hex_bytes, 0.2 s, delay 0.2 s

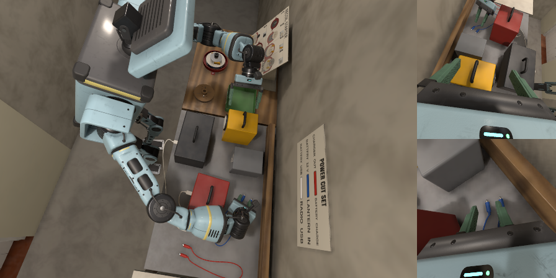R 289 1049 126, 34 75 56, 86 -1 -52, 40. L 249 824 512, -6 69 -72, -100 2 9, 110. Base. Camera 1912, 10 92 38, 99 -11 0

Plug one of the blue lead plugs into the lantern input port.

800800800800800800A3980D7A98AD7DF79C817000800800800
